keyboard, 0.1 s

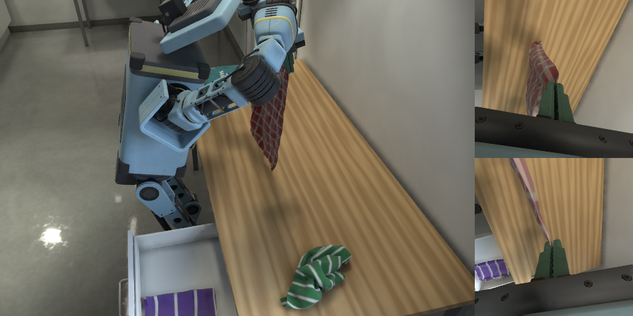R 172 591 1169, 23 97 6, 93 -24 28, 2. L 81 587 1462, 23 97 7, 93 -24 28, 3. Base. Camera 1893, 0 64 77, 100 0 0

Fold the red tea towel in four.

R> a10 f1 s3 j1 z2 L> a7 f1 s3 e1 j1 x1
